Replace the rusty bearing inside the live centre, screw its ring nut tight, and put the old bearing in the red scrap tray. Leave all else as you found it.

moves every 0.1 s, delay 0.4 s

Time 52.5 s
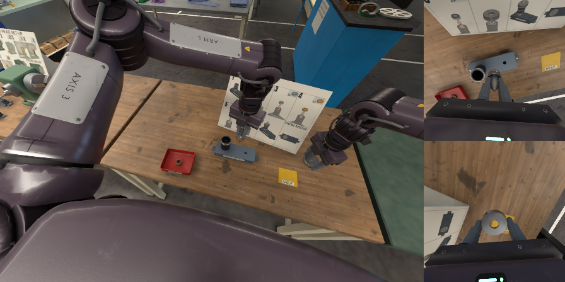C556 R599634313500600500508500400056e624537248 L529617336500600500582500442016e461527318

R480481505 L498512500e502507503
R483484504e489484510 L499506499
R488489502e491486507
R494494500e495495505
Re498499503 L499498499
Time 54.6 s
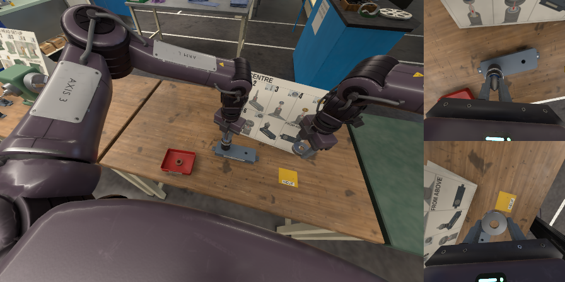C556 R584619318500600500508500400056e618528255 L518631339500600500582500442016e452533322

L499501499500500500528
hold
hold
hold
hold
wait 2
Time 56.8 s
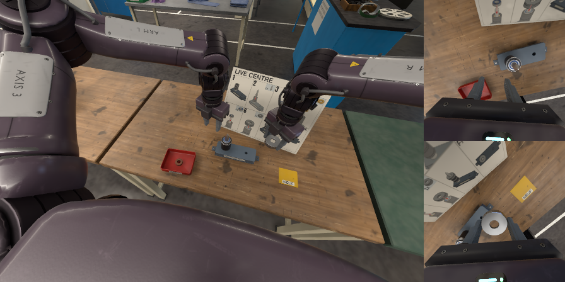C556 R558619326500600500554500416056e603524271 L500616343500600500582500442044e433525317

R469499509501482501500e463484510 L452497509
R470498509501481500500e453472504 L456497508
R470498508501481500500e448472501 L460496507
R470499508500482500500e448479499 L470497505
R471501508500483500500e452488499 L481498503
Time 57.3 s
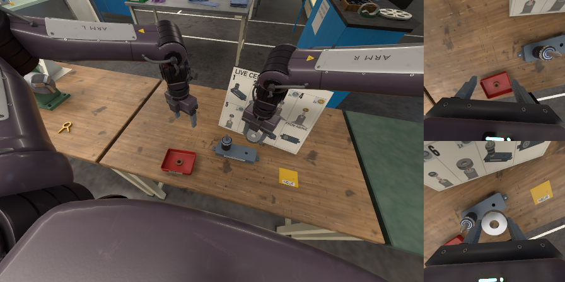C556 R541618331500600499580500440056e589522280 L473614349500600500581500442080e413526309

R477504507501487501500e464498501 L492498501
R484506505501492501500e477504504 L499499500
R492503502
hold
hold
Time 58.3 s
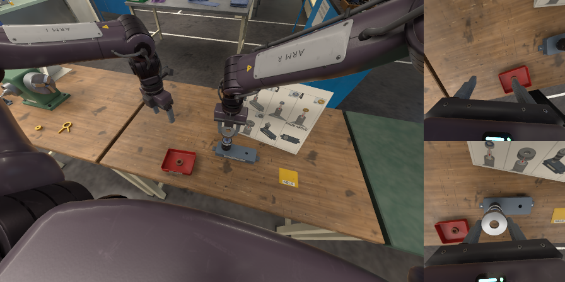C556 R519621339500600500598500479056e557510281 L453613354500600500582500442080e402528302

hold
hold
hold
R501510499
R501521499
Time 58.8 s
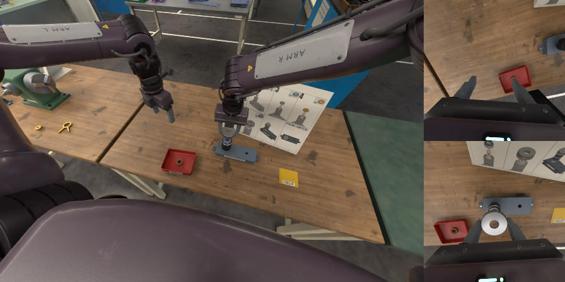C556 R519621338500600500598500479056e557510281 L454613353500600500582500442080e403528302

R501525499
R501522499
R501517499
R500510498500503500500
R500504498500518500500
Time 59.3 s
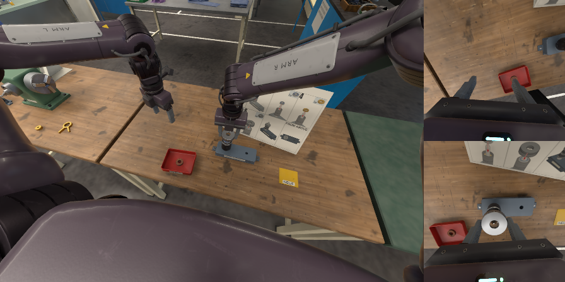C556 R519628338500600500598500479056e557513283 L454613354500600500582500442080e403528302

R501501499500534500500
R501500499500545500500
R501500499500552500500e518523509
R502500499500554500500
R502500498500554500500
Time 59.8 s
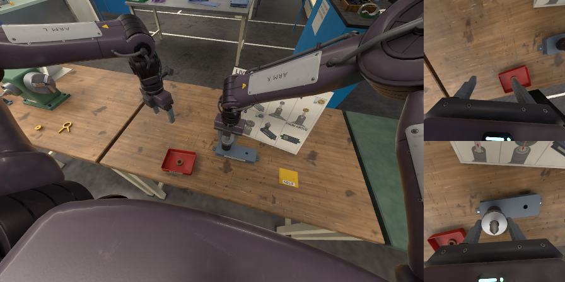C556 R519635339500600500592500461056e557519286 L454613353500600500582500442080e403528302

R502500498500554500500
R502500498500554500500
R502500498500554500500
R502500497500554500500
R502500497500554500500e503514503
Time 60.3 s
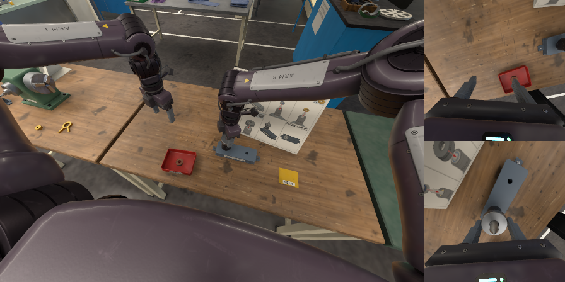C556 R519634339500600500517500402056e566528289 L454613353500600500582500442080e403528302

R502500497500554500500
R502500497500553500500
R502500497500553500500e501511502
R501500496500554500500e498508502
R501500496500554500500e498503501
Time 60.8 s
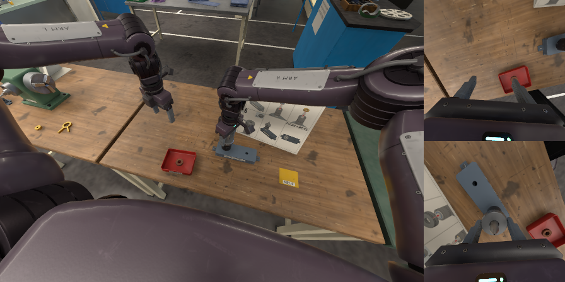C556 R519634339500600500424500435056e570536291 L454613353500600500582500442080e403528302

R501500496500554500500e495499501
R501500497499554500500e495501501
R500500497499553500500e496503501
R500500497500553500500e496502501
R500500497500554500500e497503501
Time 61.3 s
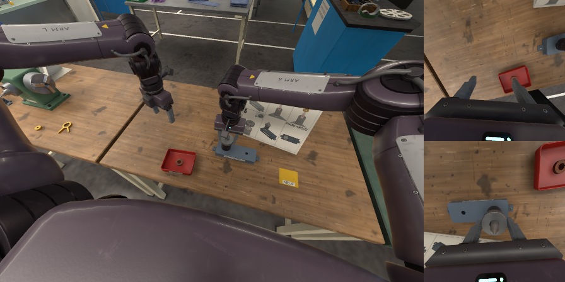C556 R519635339500600501405500533056e572541291 L454613353500600500582500442080e402528302

R500500497500554500500e496501501
R500500498500553500500e495500501
R499500498500553500500e496502501
R499500498500554500500e496502501
R500499499500554500500e497502501
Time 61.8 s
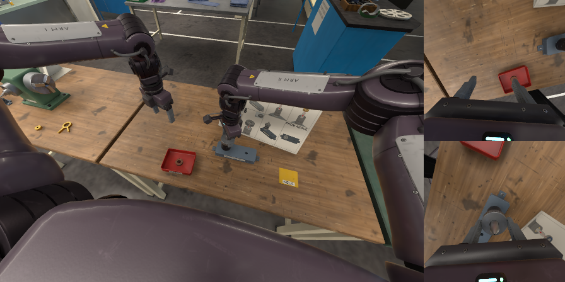C556 R520635339500600500481500598056e572540292 L453613353500600500582500442080e402528302

R500499499500554500500e497503501
R500499500500554501500e496501501
R500499500500554501500e498503501
R500499500501553500500
R500499500501548500500
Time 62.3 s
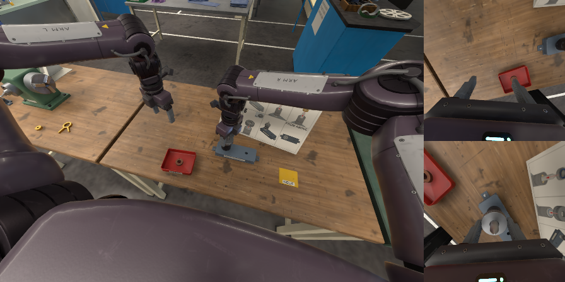C556 R519635339501600500574500567056e572541292 L453613354500600500582500442080e402528302

R501499500501541500500e500509501
R501499500501525500500
hold
hold
hold
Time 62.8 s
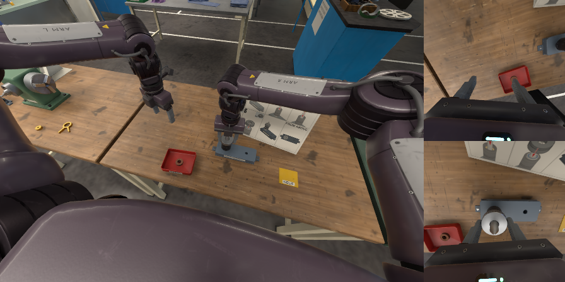C556 R519635339500600499597500476056e572544292 L453613354500600500582500442080e402528302

R501500500501500500512
hold
hold
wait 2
R501499499500499500500
R501499498500490500500
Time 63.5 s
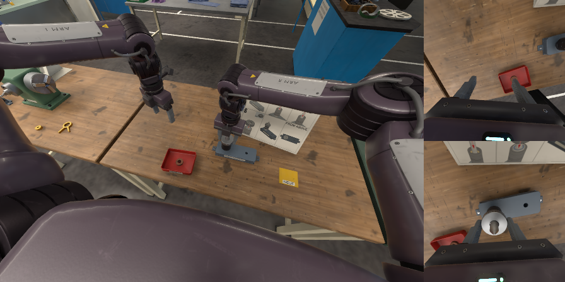C556 R519635339500600500592500462056e573545292 L454613354500600500582500442080e403528302

R501499498500473500500
R501499498500459500500
R500499499500451500500e494487499
R501499499500448500500
R501499499500446500500
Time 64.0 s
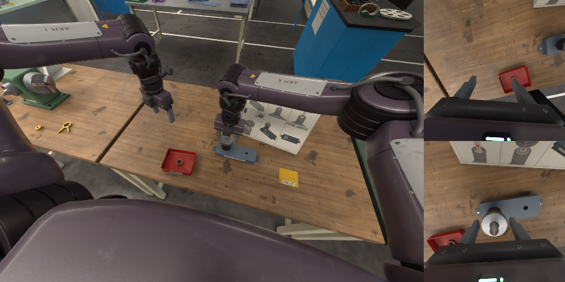C556 R520635339500600500596500474068e573545292 L454613353500600500582500442080e403528302

R500499498500446501500e492487499
R501499498500447500500
R501499499500446500500e489486498
R500499498500446500500
R501499498500447500500e489486497
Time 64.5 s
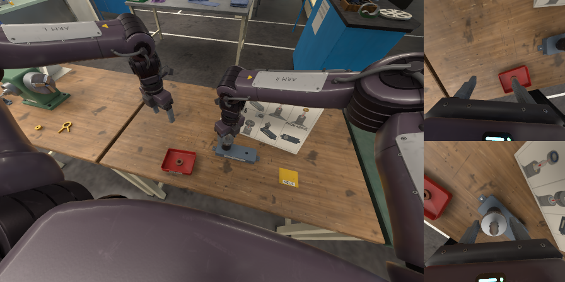C556 R519635339500600500576500565068e570538292 L454613353500600500582500442080e403528302

R501499499500447501500
R501499499500446501500e493494499
R501499499501446500500e497500500
R501499498501447500500e498502501
R501499498500447500500e498502501
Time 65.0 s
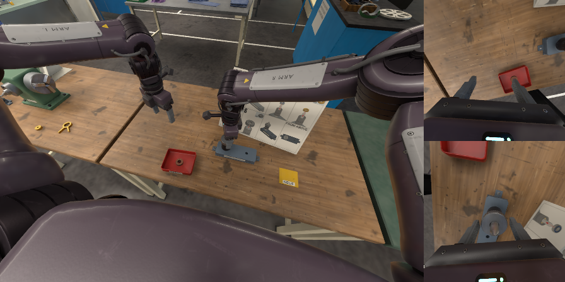C556 R520635339500600500483500599068e566529290 L454613353500600500582500442080e403528302

R501499499500446500500e498502501
R501499499500446500500e498502501
R501499499500447500500e499501500
R501499498500447500500e498502501
R501499498500446500500e499503501
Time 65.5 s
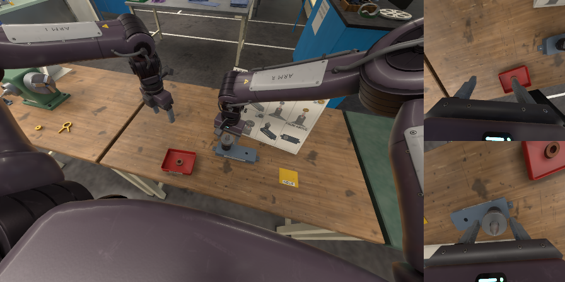C556 R519635339500600500406500535068e565527289 L454613354500600500582500442080e403528302

R501499499500446501500e499503501
R501500499500446501500e497502501
R501499499500446500500e495501501
R500499498500446500500e497502501
R500499498500447500500e499503501
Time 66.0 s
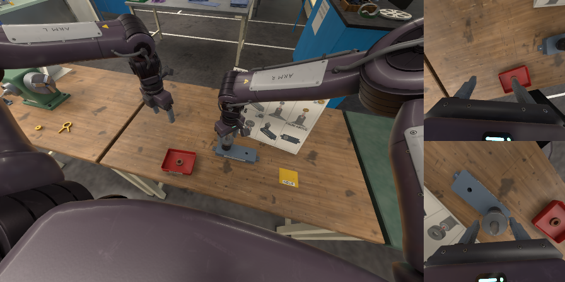C556 R520635339500600500422500437068e565527289 L454613353500600500582500442080e403528302

R501499498500447500500e498502501
R501499499500446500500e496499500
R501499499500446500500
R500499498500446500500
R500499498500449500500
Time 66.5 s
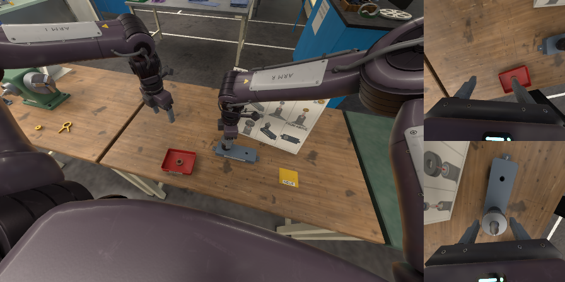C556 R519635339500600500514500401068e565527289 L454613353500600500582500442080e403528302

R501500499500454501500e484489495
R501500499500468501500e483489495
R501499498500486500500
hold
R501499499500500500500
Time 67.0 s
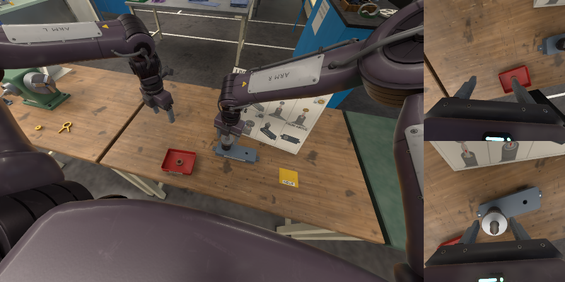C556 R519635339500600500591500459068e560522288 L454613353500600500582500442080e403528302

R501499499500500500460
R501499499500500500460
R501499498500500500460
hold
R501500499500500500460
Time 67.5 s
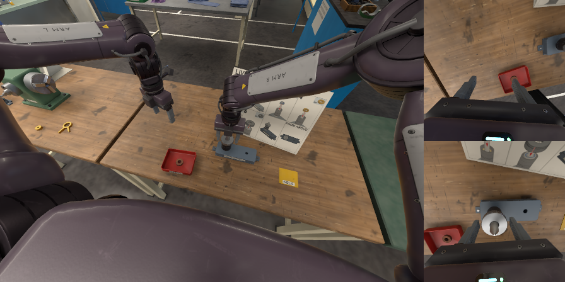C556 R519635339500600500598500480068e556518286 L454613354500600500582500442080e403528302

R501500499500501500490
R501500499501510500490
R501500499501527500490
R501500499500541500500
R500500499500549500500e516520508
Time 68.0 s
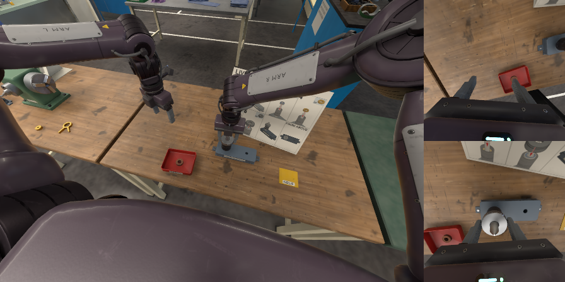C556 R520635339500600499598500480057e556519286 L454613354500600500582500442080e403528302

R501500499500553500500
R501500499500554500500
R501500499500554500500
R501500499500554500500
R501500499500554500500
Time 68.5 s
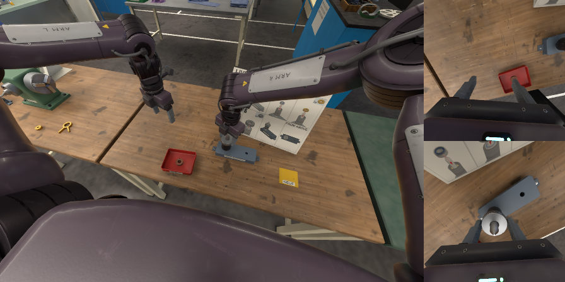C556 R519635339500600500564500423057e561523288 L454613354500600500582500442080e403528302

R501500499500554500500
R501500499501554500500
R501500499501554500500e503514503
R501500499501553500500
R501500499501553500500
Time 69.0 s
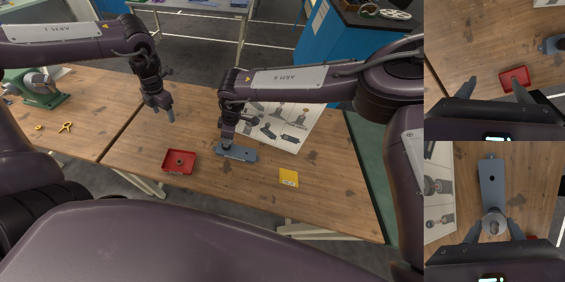C556 R520635339500600500466500406057e568532291 L454613354500600500582500442080e403528302

R501500499500554500500e500511502
R501500499500554500500e497503501
R501500499500554500500e495500501
R501500499500554500500e496501501 L501499499
R501500499500553499500e496502501
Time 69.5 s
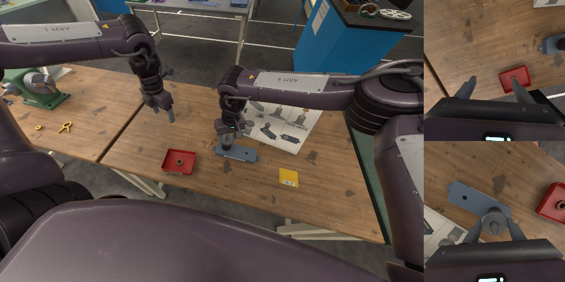C556 R519635339500600500402500481057e572540292 L454613354500600500582500442080e403528302

R501500499500553499500e497503501
R501500499500554499500e496502501
R501500499500554499500e495501501
R501500499500554500500e495500501
R501500499500554500500e495500501
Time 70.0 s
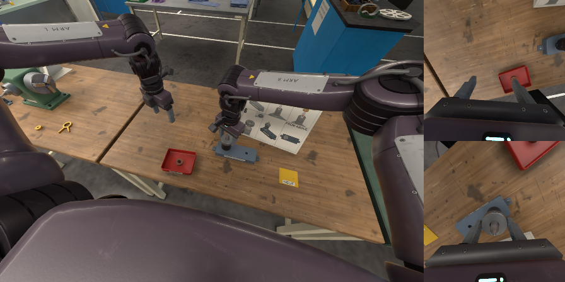C556 R519635339500600500434500575057e572541292 L454613354500600500582500442080e403528302

R501500499500554500500e496501501
R501500499500554500500e496501501
R501500499500554500500e496501501
R501500499500554500500e498504501
R501500499500554500500e497503501
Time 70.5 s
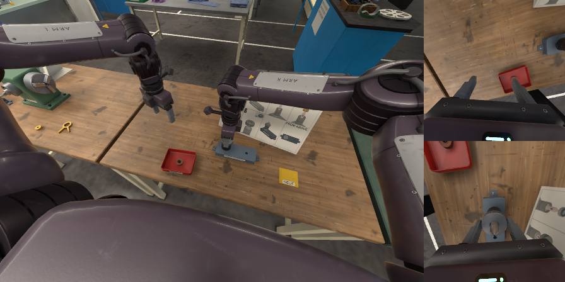C556 R519635339500600500531500595057e572540292 L454613354500600500582500442080e403528302

R501500499500553500500
R501500499500551500500e502511501
R501500499500546500500
R501500499500533500500
R501500499500515500500
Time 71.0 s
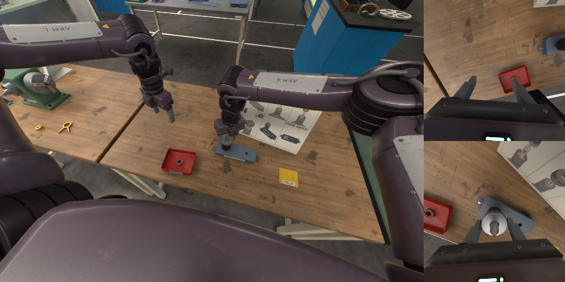C556 R519635339500600500598500521057e572541292 L454613354500600500582500442080e403528302

hold
hold
R501499499500500500511
hold
hold
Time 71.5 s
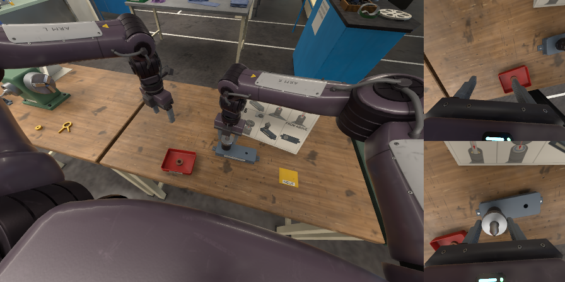C556 R519635339500600500593500463057e573546292 L454613354500600500582500442080e403528302

hold
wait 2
R500499497500497500500
R500499498500482500500
R500500498501465500500e495491500
R501500499501454500500
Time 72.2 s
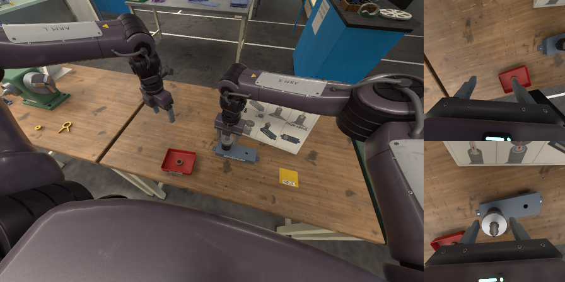C556 R520635339500600500593500462068e573546292 L454613354500600500582500442080e403528302

R501499498500449500500
R501499498500447500500e492486499
R501499499500446500500
R501499499500446500500
R501499498500446500500e490485498
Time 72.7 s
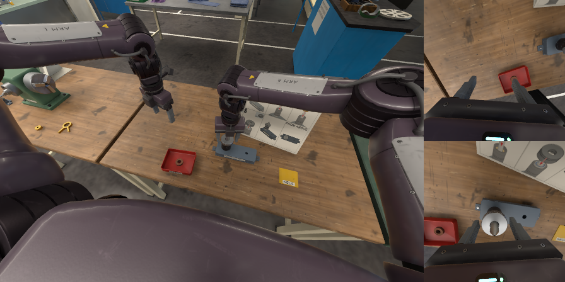C556 R519635339500600500600500508068e572542292 L454613354500600500582500442080e403528302

R501499498500446500500
R500499499500447500500
R501499499500447500500
R501499498500446500500
R501500498500446500500e495496499
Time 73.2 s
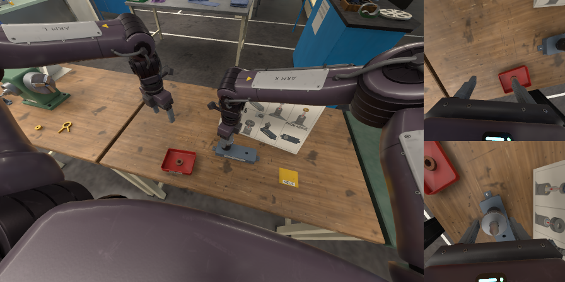C556 R520635339500600500543500590068e569533291 L454613354500600500582500442080e403528302

R501499499500447500500e498500500
R501499499500447500500e498500500
R501499499500446500500e499503501
R501500498500446500500e500504501
R501500499500447501500e499503501
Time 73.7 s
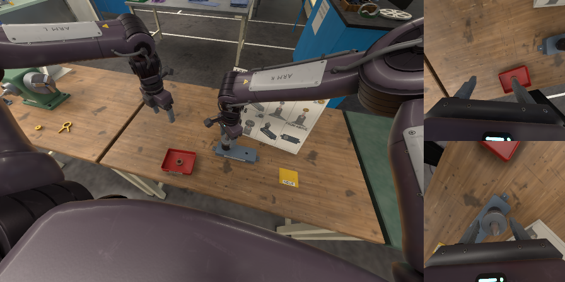C556 R519635339500600500444500583068e565527290 L454613354500600500582500442080e403528302

R500499499500447501500e497501501
R501499499500446500500e496501501
R501499498500446500500e497501501
R501499498500446500500e499503501
R501499498500446500500e499503501
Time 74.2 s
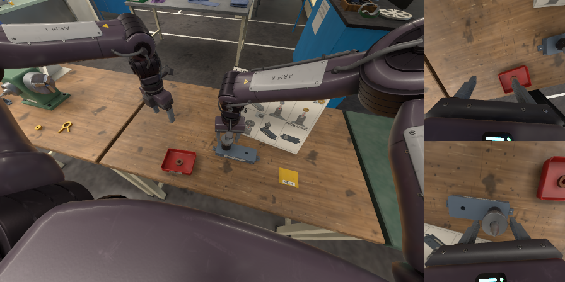C556 R519635339500600500400500495068e565527289 L454613354500600500582500442080e403528302

R501499499500446500500e498501500
R501499499500446501500e498502501
R500500498500447501500e498502501
R500499498500447500500e498502501
R501499499500446500500
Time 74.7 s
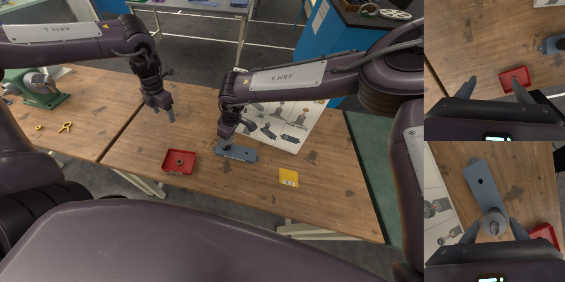C556 R520635339500600500454500411068e565527289 L454613354500600500582500442080e403528302

R501499499500446500500
R500499498500447500500
R500499498500451500500
R501499499500459500500e482489495
R501499499500477500500
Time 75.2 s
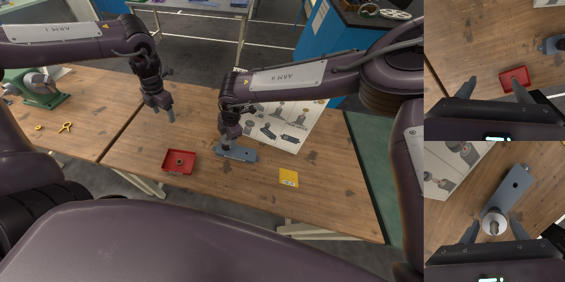C556 R519635339500600500553500415068e564526289 L454613354500600500582500442080e403528302

R501499498500493501500
hold
R501500499500500500460
R501500499500500500460
R500499498500500500460
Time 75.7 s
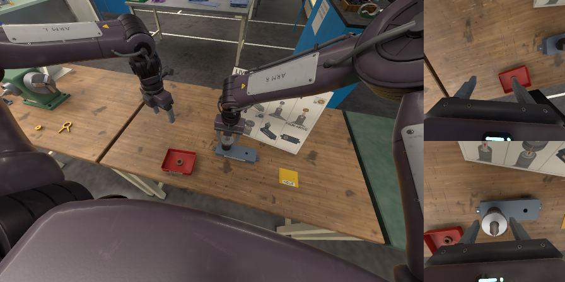C556 R520635339501600500598499478068e556519286 L454613354500600500582500442080e403528302

hold
R501499498501501500460
R501499499501501500490
R501499499500504500490
R501499499500521500490
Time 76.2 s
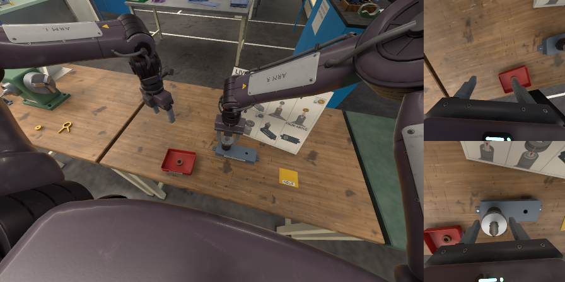C556 R520635339500600499598500480058e556519286 L454613354500600500582500442080e403528302

R501499499500541500500
R501499499500549500500
R501499499500550500500e515521508
R501499499500551500500
R501499499500551500500
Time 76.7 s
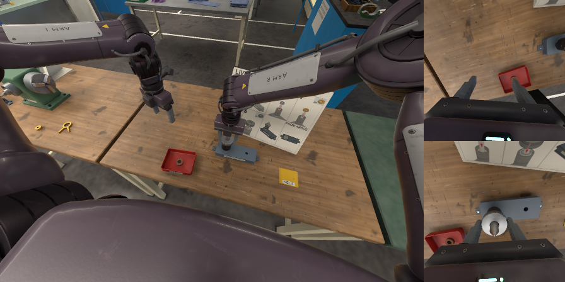C556 R520635339500600500594500466056e558520287 L454613354500600500582500442080e403528302

R501499499500551500500
R501499499500551500500
R501499499500550500500
R501499499500550500500
R501499499500551500500e502513503
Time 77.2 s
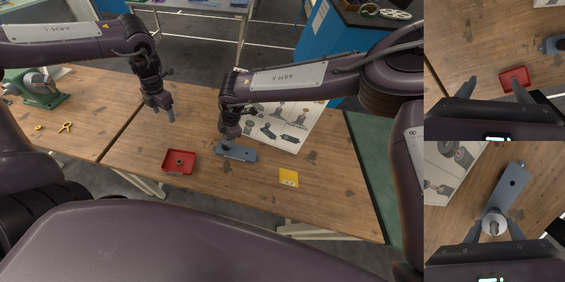C556 R519635339500600500525500403056e566529290 L454613354500600500582500442080e403528302

R501499499500551500500
R501499499500550500500
R501499499500550500500e501513502
R501499499500551500500e499506501
R501499499500551500500e495500501
